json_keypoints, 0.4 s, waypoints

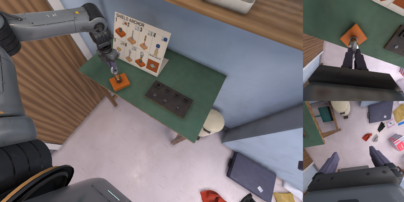R 448 -437 333, 1 1 -100, 1 -100 -1, 94. L 493 490 189, 0 0 -100, 19 -98 0, 12. Base. Head 33 66. Camera 210 32 770, 34 22 -91, 54 -84 0
{"right": {"points": [446.7, -438.6, 453.1, 447.3, -380.2, 333.8, 448.9, -494.2, 332.4]}, "left": {"points": [493.8, 489.7, 308.7, 496.6, 474.1, 188.7, 490.4, 505.8, 188.8]}, "base": [0.0, 0.0, 0.000], "head": [0.576, 1.149]}

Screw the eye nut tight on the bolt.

{"right": {"points": [446.8, -438.5, 452.9, 447.5, -380.0, 333.6, 449.1, -494.0, 332.2]}, "left": {"points": [494.7, 489.9, 308.7, 471.6, 461.9, 188.7, 518.0, 517.5, 188.7]}, "base": [0.0, 0.1, 0.000]}
